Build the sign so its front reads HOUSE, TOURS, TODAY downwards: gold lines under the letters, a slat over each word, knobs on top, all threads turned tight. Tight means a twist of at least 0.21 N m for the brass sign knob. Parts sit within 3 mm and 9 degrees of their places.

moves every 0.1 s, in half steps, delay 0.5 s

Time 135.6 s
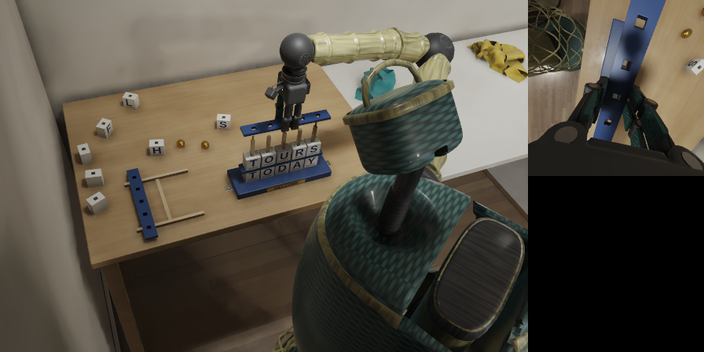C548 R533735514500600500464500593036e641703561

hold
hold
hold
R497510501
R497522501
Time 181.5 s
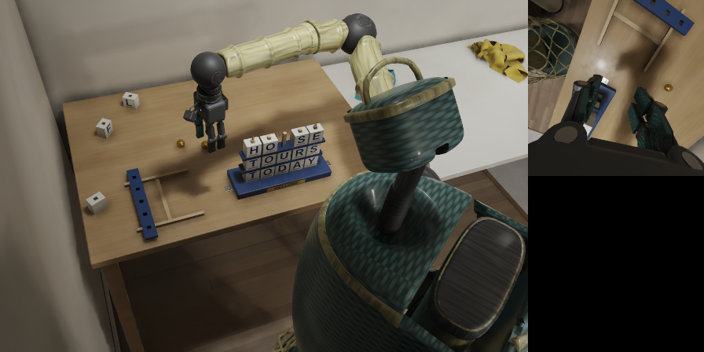C548 R470744496501600500444501583056e574692562

R386542465501490503500e399522452
R387544466501492503500e403522447
R387542466501492503500e403528443
R390540465501492503500e410526440
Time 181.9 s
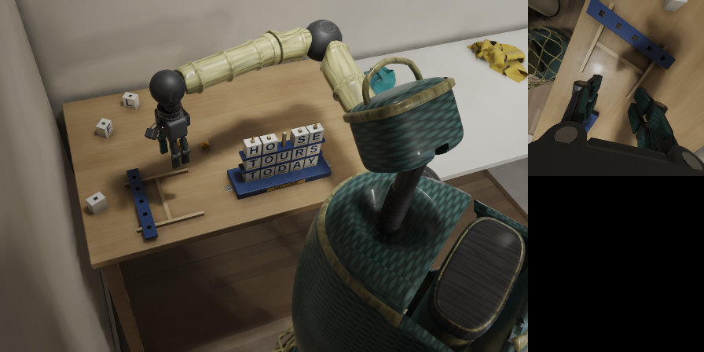C548 R449752490501600500439501580056e550695554

R398538468501492503500e420522440
R410536472501492503500e426526441
R427528479501494503500e445520452
R443522484501496503500e457516460
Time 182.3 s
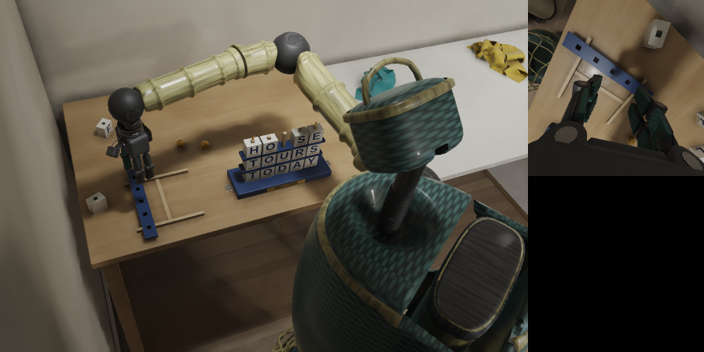C548 R424761482501600500434501575056e528701542

R462516488
R476510493
hold
hold
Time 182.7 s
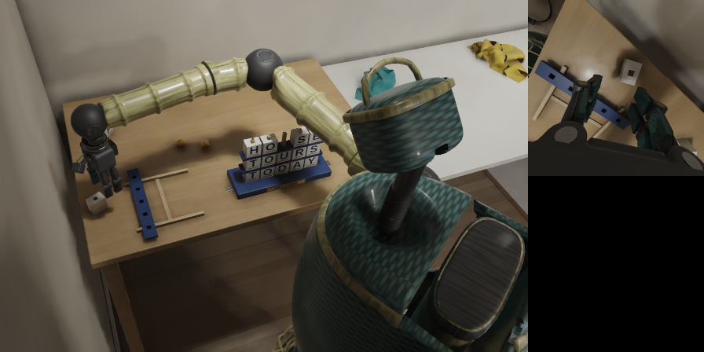C548 R404768476501600500430501571056e511705530

R500500500500498500500
hold
hold
hold
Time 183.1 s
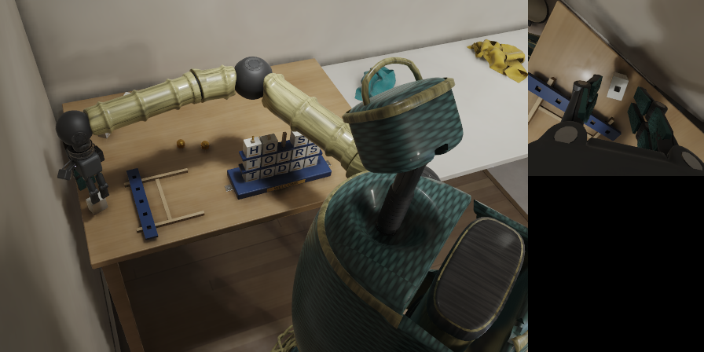C548 R398771474500600500429500571056e507707525

hold
hold
R501512503
R499524504500502500500
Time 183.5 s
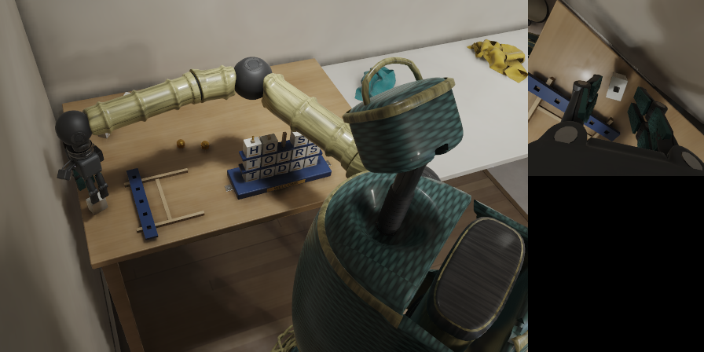C548 R398771474500600500429500570056e507707525

R501536503e502520504
R500538500e501524503
R500532500e497522501
R500520500
R500508500
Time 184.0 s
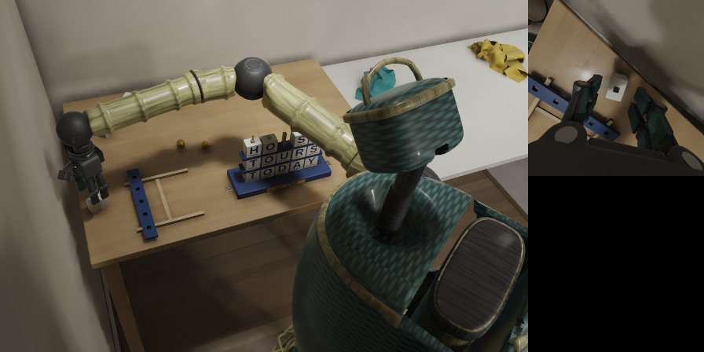C548 R398774474500600500429500571056e507708525

hold
R500500500500500500465
hold
hold
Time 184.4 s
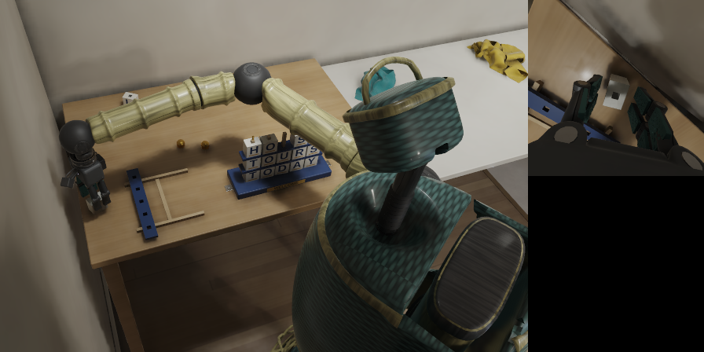C548 R398780475500600500429500571056e507712526

hold
hold
hold
hold
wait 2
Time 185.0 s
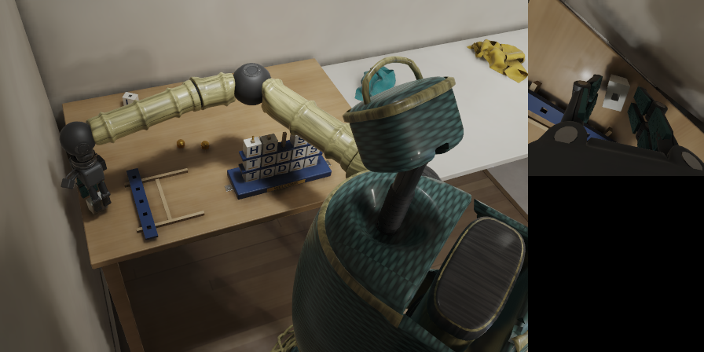C548 R398781475500600500429500571056e507712526

hold
R500484500
R503466499
R513442502502492501500e515468510
R530428509502482501500e524468522
R560434519500466500500e548468543
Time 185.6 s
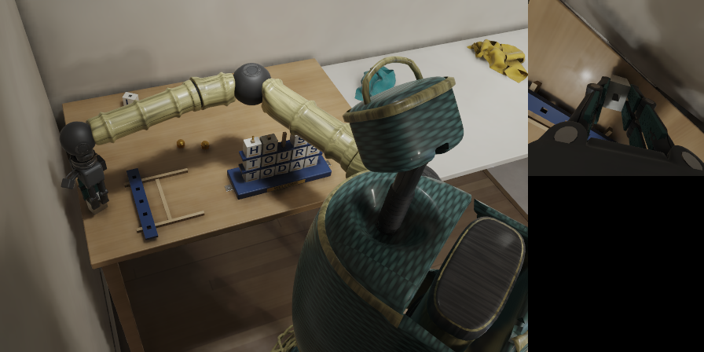C548 R398781475500600500429500571032e507712526

R587446526498450499500e570472561
R602454529499442497500e583480567
R608454531499438497500e586482565
R608458531499438497500e587486560
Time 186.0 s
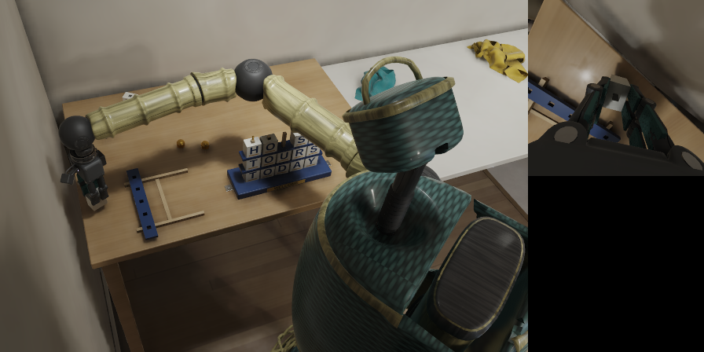C548 R400772475499600501426499568032e510706528

R608456531499436497500e588490556
R608456531499436497500e589488550
R608456531501438498500e590490546
R608454531501438498500e594494543
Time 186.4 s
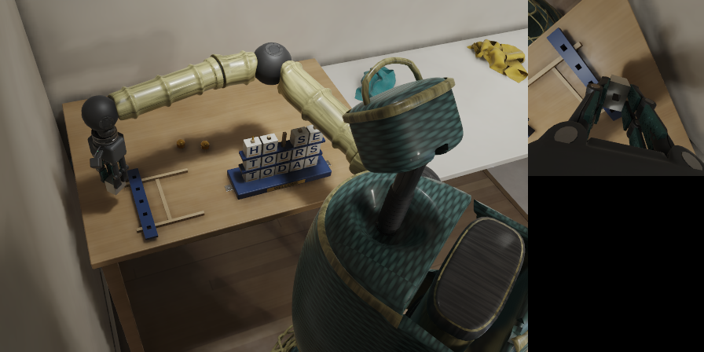C548 R422759482499600500405499530032e527701542

R606456533499438497500e595496539
R606456533499436497500e594498533
R606456530499436497500e596498530
R609456529499438497500e599496525
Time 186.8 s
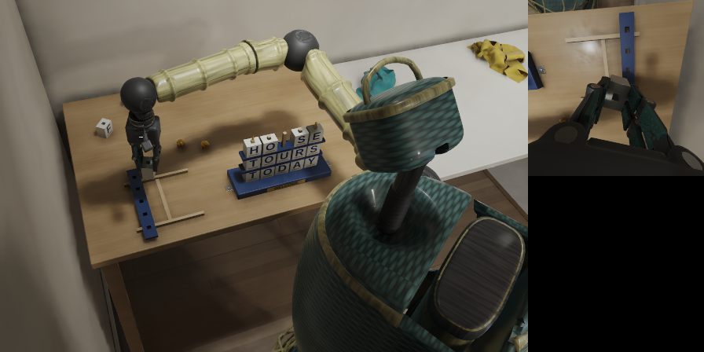C548 R443750488499600500401499488032e548698554

R608456531501438498500e602500522
R608456531501436498500e604504519
R606456533499436497500e603504513
R608454531499438497500e604506509
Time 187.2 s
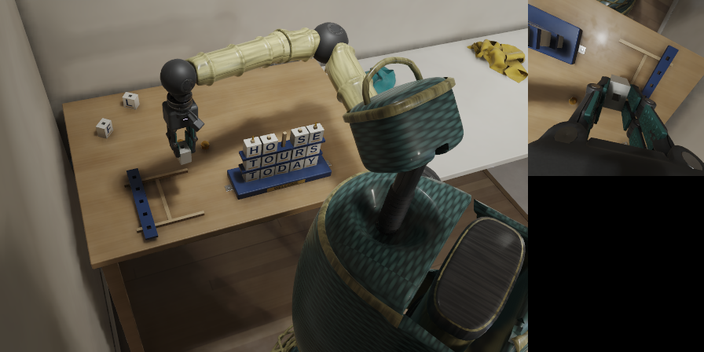C548 R466740495499600500418499443032e569698562

R608454531501438498500e604508504
R608456531501436498500e605510500
R605458531499438497500e601512495
R593464528501444496500e589512494
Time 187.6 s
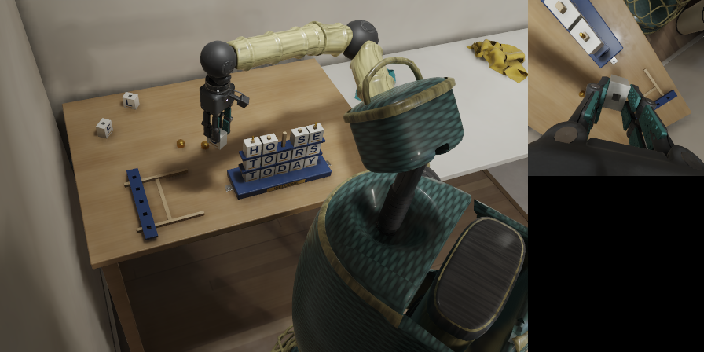C548 R490731502499600500453499412032e593698566

R582476523502452497500e579514492
R563508517501462498500
R545538512499474497500
R523554509499486497500
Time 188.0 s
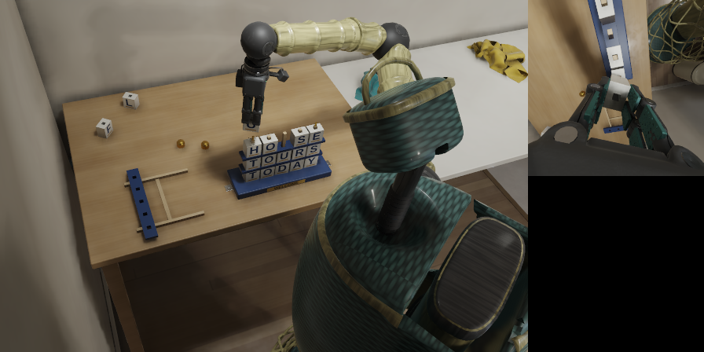C548 R514721508499600500499500400032e616700566

R506556502500494500500
R498542499
R499526497
hold
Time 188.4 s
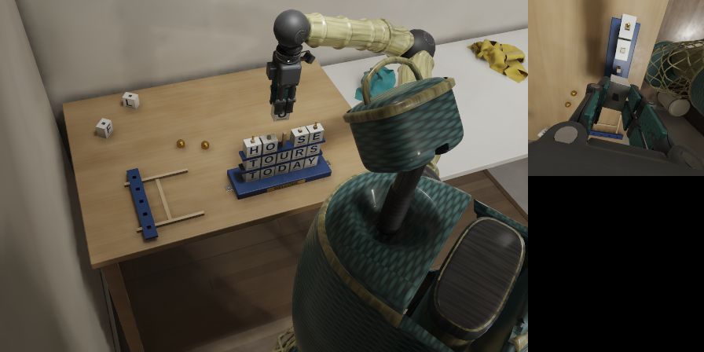C548 R530719513499600500532500405032e632705564

R500502500
hold
hold
hold
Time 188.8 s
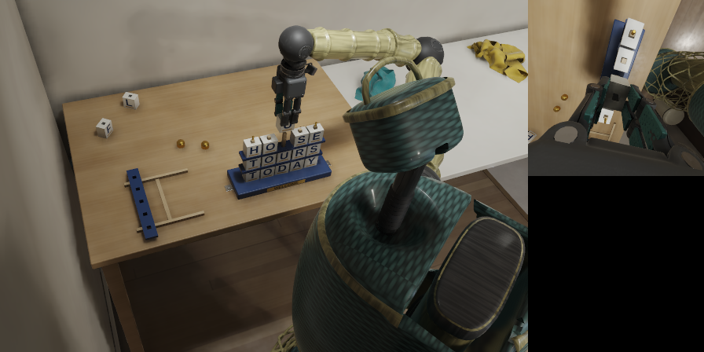C548 R532730514500600500536500407032e636708563

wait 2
R501506498
R504512498
R504516498
R501514498
R498508499
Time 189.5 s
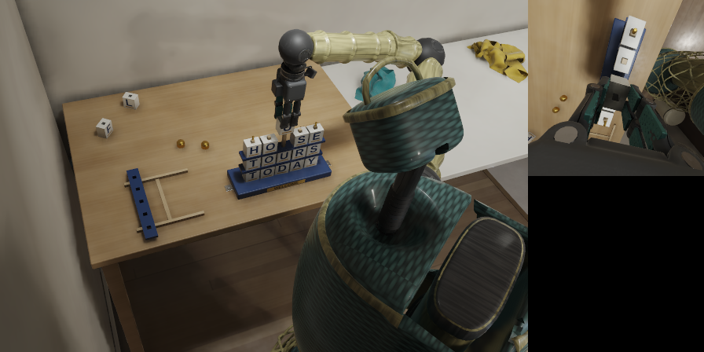C548 R532731514500600500536500407032e636708563

hold
hold
hold
R499514497e499514502
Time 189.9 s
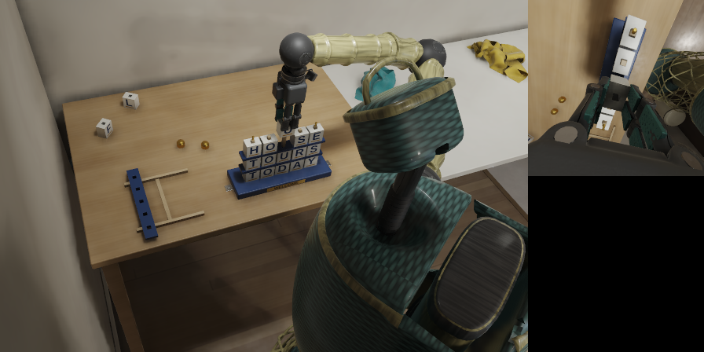C548 R533734514500600500536500407032e638709563

R499532497e504518501
R500544500
R500546500
R498538499
R500524500500500500524
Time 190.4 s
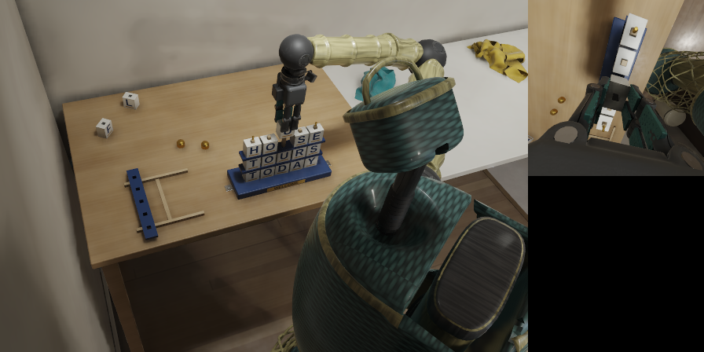C548 R533735514500600500536500407032e638711563

R501510498
hold
hold
hold
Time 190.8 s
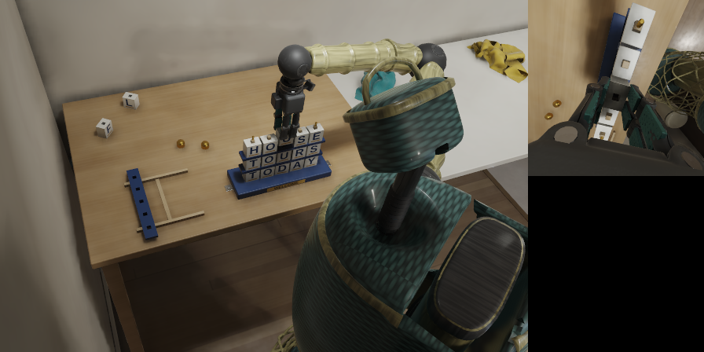C548 R533744514500600500536500407032e639714563

hold
R498484499
R498466499
R498438499
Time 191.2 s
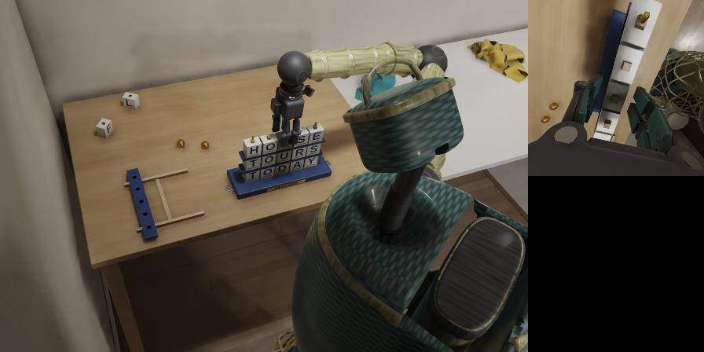C548 R533747514500600500536500407056e640714563

R501414498e481476504
R499400497e472474505
R495402497500504500500
R486422495498516499500
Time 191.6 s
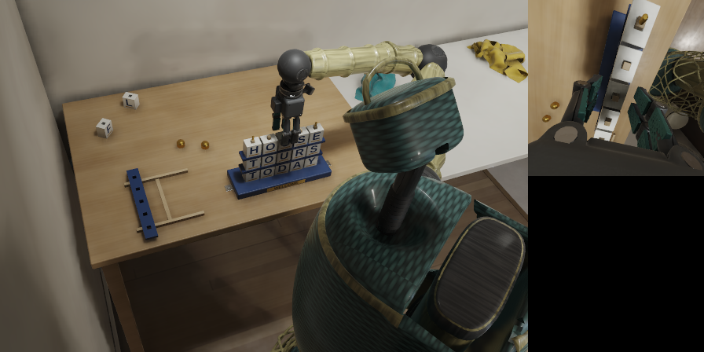C548 R533743514500600500536500407056e639713563

R477448491499530497500
R461486485501550498500
R448514481500566500500
R440530478500576500500e443492509
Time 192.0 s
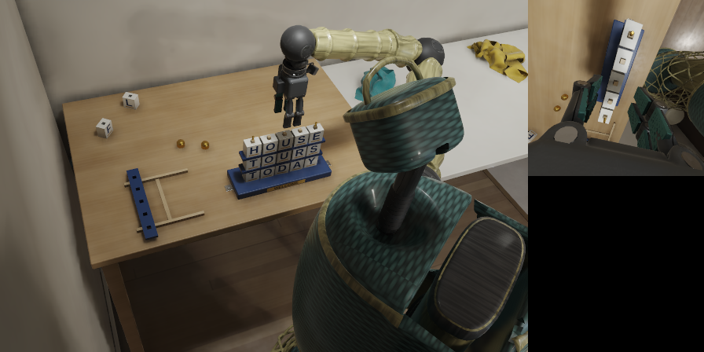C548 R533723514499600500535500406056e634706564

R437536478500580500500e437494507
R436540477499582502500e439492504
R436540477499584502500e442492503
R437540476499584502500e438492501
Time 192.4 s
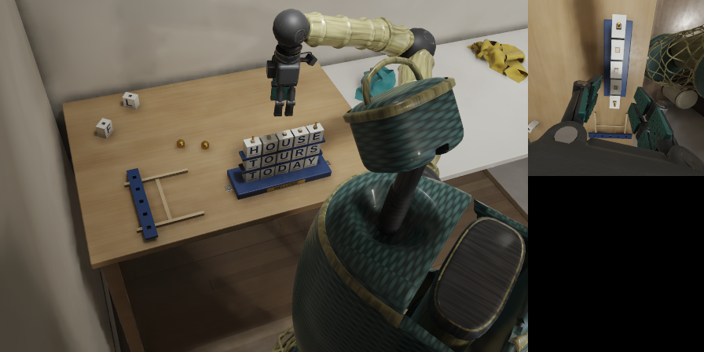C548 R525718511500600500499500400056e624700565

R435540474500584500500e437488500
R434538476502584501500e435490499
R436538477501584503500e439492497
R438540477499582502500e440494495
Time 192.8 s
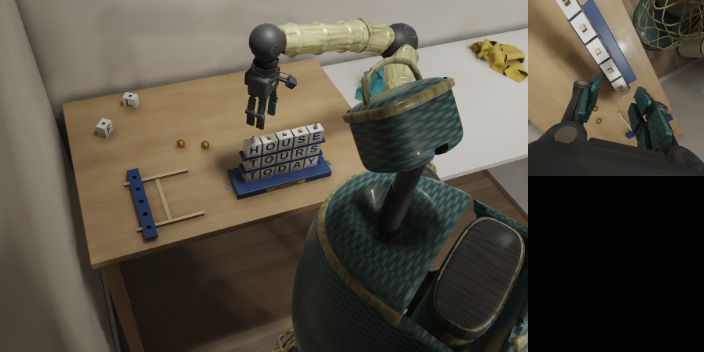C548 R509728506501600500434500425056e610699566

R437540478499584502500e437494493
R436540477500584500500e435494492
R437538476499582502500e438492488
R437538476501584503500e436496487
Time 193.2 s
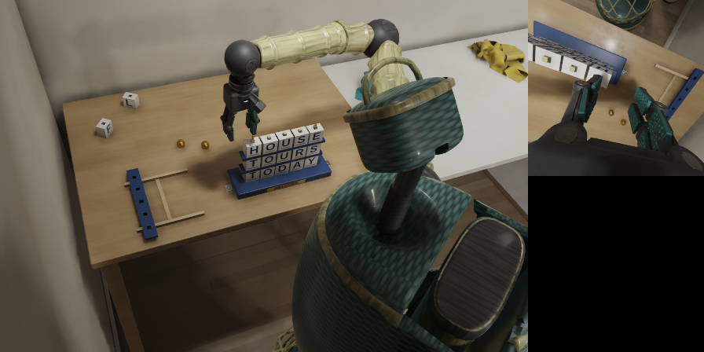C548 R496735501500600500404500472056e596696566

R436536477502584501500e436496487
R436538477500584500500e437496485
R436538477499582502500e438502484
R436538477501582503500e439500482
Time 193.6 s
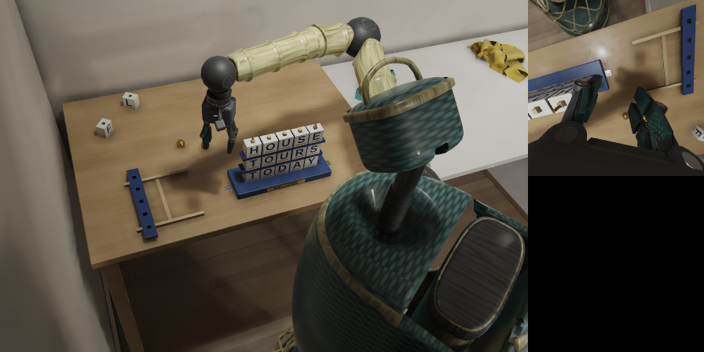C548 R482744496501600499406501534056e581695564

R437540478501584503500e437500478
R438540477500582500500e437504478
R437538476499582502500e437504476
R436538477499584502500e439506475
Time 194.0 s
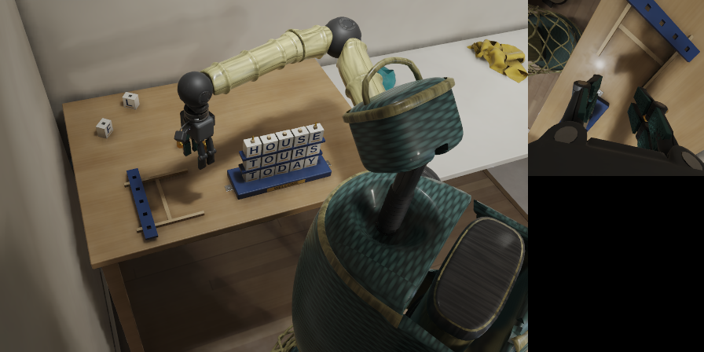C548 R468753491501600500445501584056e567694560

R436538477499584502500e439506472
R437538478502584501500e440506471
R439538479502582501500e443508470
R443534480499574502500e449510472
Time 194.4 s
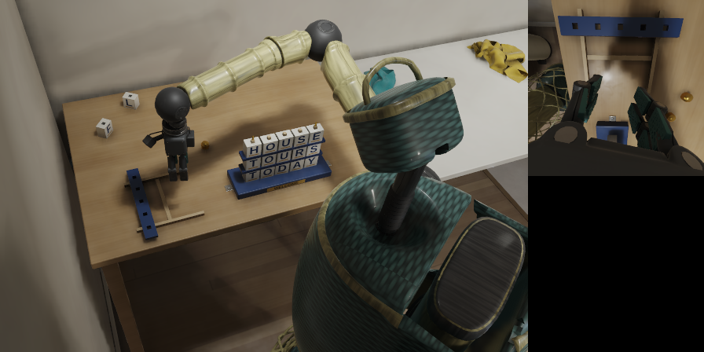C548 R454762486501600500506500600056e552695555

R449530482499566502500e455508474
R460524484501554503500e463510479
R469518488502540501500
R480512494500528500500
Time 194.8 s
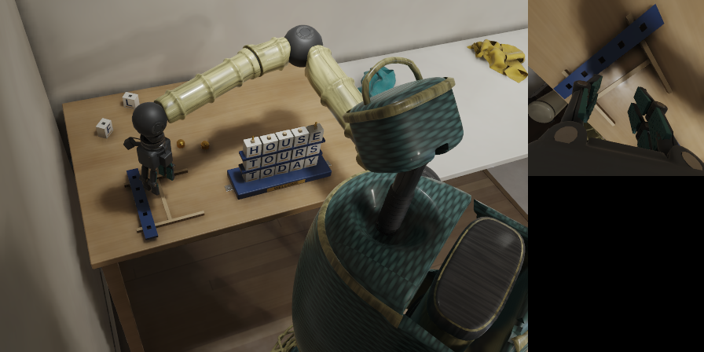C548 R440771481501600500564499576056e538696548

R489508495499516502500
R494502498499508502500
hold
hold
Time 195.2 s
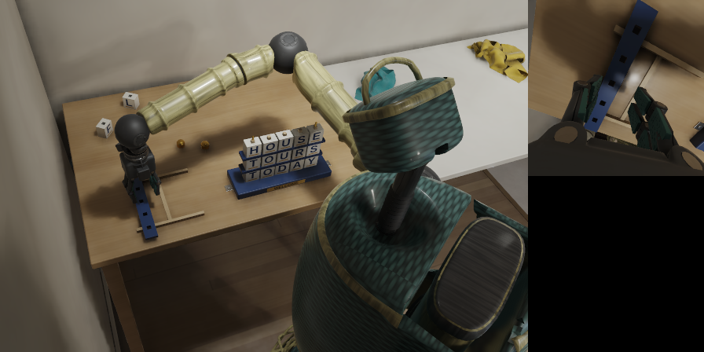C548 R431776478501600500590499543056e529698543

hold
R502510501e502512501
R502522504e503516502
R502534504e501520503
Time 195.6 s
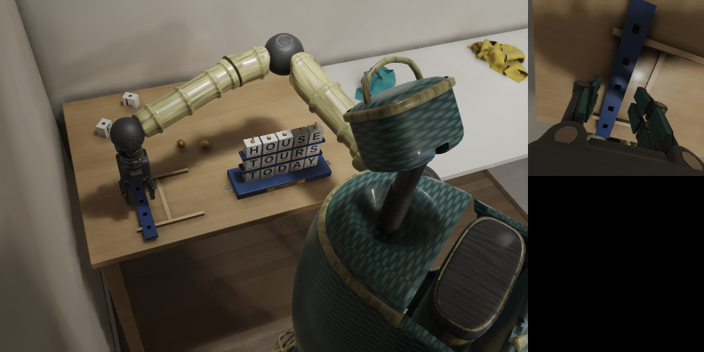C548 R429777477500600500593500536056e528698542

R501534503e498520503
R501530498
R500520500
R500510500
hold
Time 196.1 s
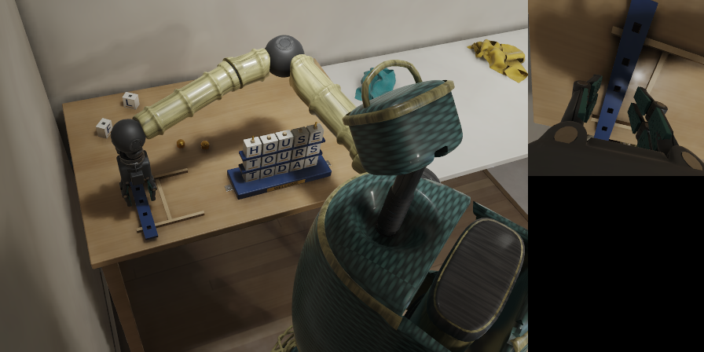C548 R429781478500600500593500536056e528701543

hold
R500498500500500500469
hold
hold
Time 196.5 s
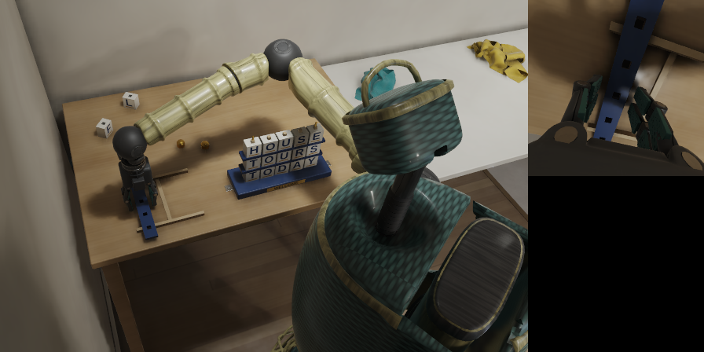C548 R430787478500600500593500536056e528703543

R501500498
hold
hold
hold
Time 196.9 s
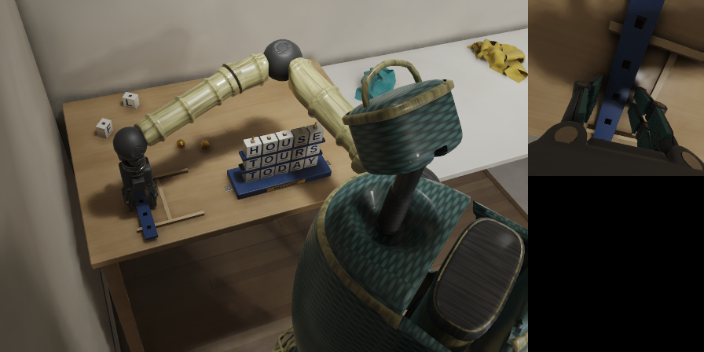C548 R430786478500600500593500536040e528703543

hold
R498484499
R498464499
R500432500e510466500
R504406501500498500500e516458501
R523394506500490500500e530452509
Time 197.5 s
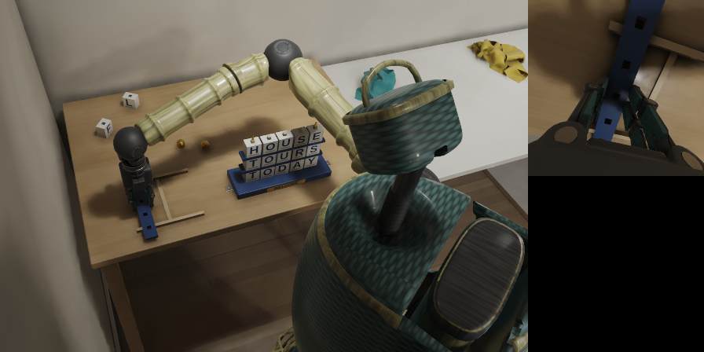C548 R430786478500600500593500536036e528703543

R544400514500482500500e546454518
R572422526500470500500e569468533
R596442533501458498500e588480544
R607452538501452498500e601488548
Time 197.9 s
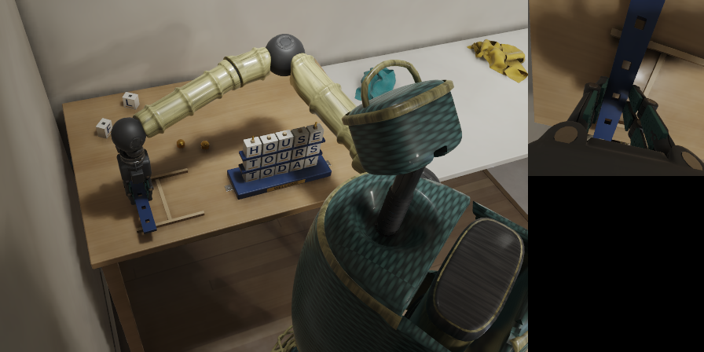C548 R430773478500600500593500537036e530696543

R610456538499452497500e606490544
R610456538499452497500e608496541
R613456537501452498500e611498536
R610456538501452498500e610502530
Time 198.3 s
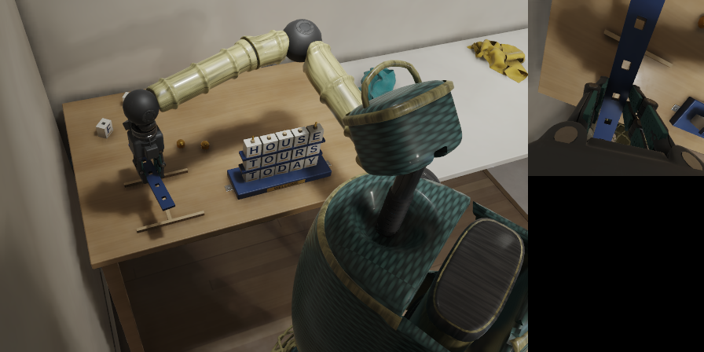C548 R445755483499600500583501556036e545689550

R610454538499452497500e611508526
R610456538499452497500e614508521
R612456539501452498500e616510515
R613456537501452498500e614516508
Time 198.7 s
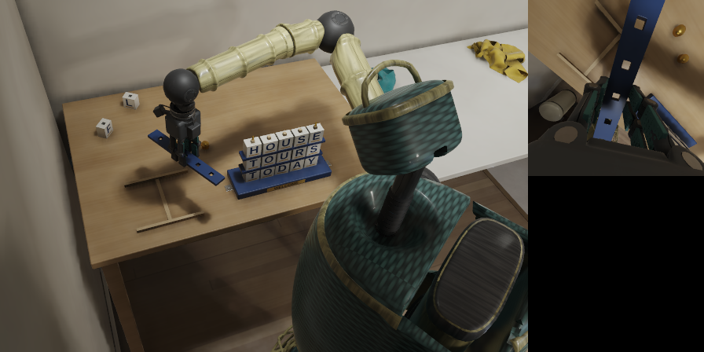C548 R469745492499600500557501582036e569687559

R610456538499452497500e616520505
R609458536501452496500e616518501
R607458535502454497500e611520494
R599464532501458498500e602526490
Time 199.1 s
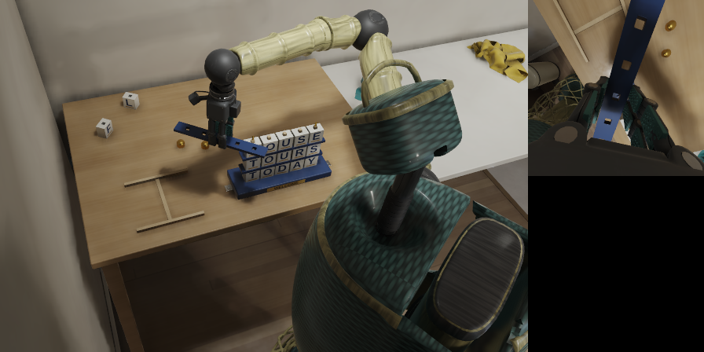C548 R493735500499600500524500597036e595689564

R587478529499462497500
R564510523499470497500
R543540515501480498500
R521556508501490498500
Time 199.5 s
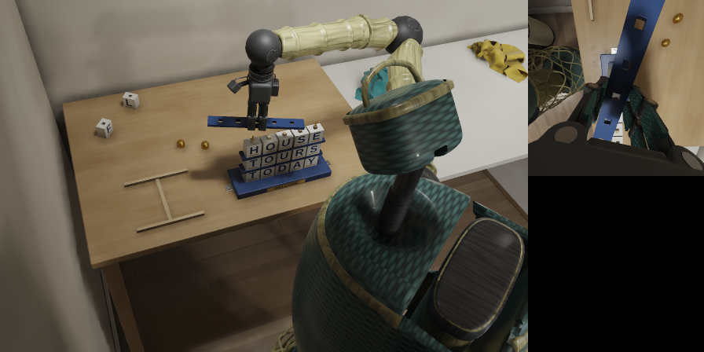C548 R520724509499600500484500599036e621694564

R506556502
R500542500
R498526499
R499512497
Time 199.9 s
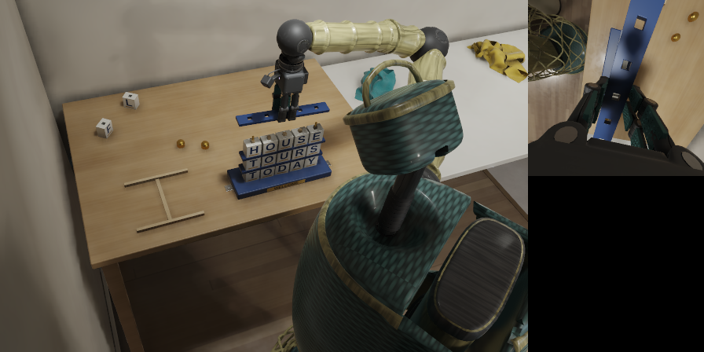C548 R532727513499600500466500594036e638700562

hold
hold
hold
hold
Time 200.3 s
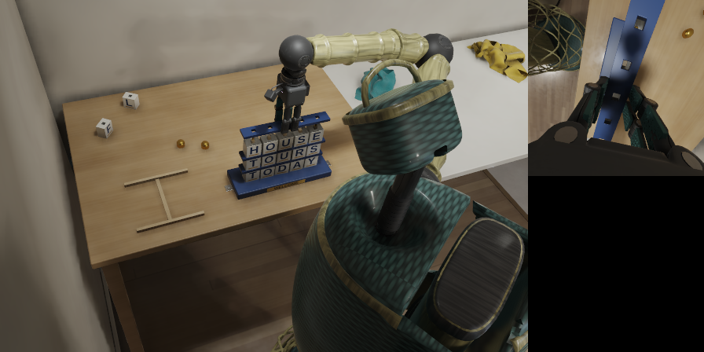C548 R533736514500600500465500594036e641704561

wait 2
R500510500500498500500
R499520502
R499524502
R498524499
R498520499e503514502
R500514500
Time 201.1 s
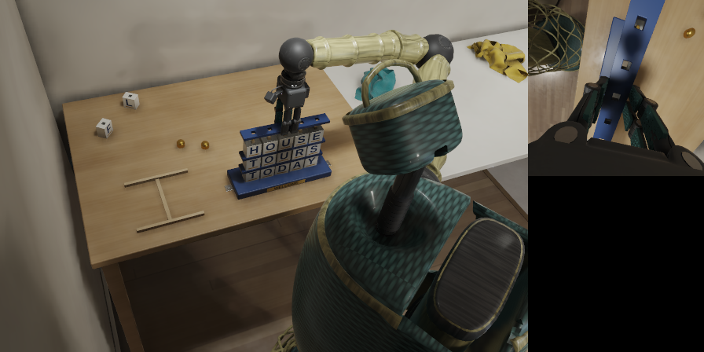C548 R533738514500600500464500593036e641704561

hold
hold
hold
R499502497
